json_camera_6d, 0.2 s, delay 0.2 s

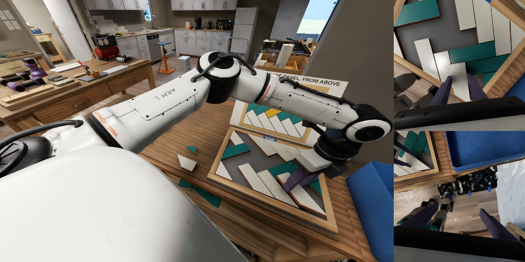R 402 247 85, 0 74 67, 70 48 -53, 128. L 322 176 439, -1 74 67, 96 -18 22, 47. Base. Head 46 42. Camera 493, 0 -74 -67
{"right": {"position": [0.402, 0.247, 0.085], "rotation": [0.717, -0.467, 0.517, 0.697, 0.479, -0.534], "gripper": 0.128}, "left": {"position": [0.322, 0.176, 0.439], "rotation": [-0.283, -0.644, 0.711, 0.959, -0.183, 0.216], "gripper": 0.047}, "base": [0.000, 0.000, 0.000], "head": [0.800, 0.733]}

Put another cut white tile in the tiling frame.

{"right": {"position": [0.401, 0.247, 0.085], "rotation": [0.717, -0.467, 0.517, 0.697, 0.480, -0.533], "gripper": 0.128}, "left": {"position": [0.330, 0.184, 0.440], "rotation": [-0.333, -0.631, 0.701, 0.943, -0.222, 0.248], "gripper": 0.037}, "base": [0.000, 0.000, 0.000], "head": [0.799, 0.733]}
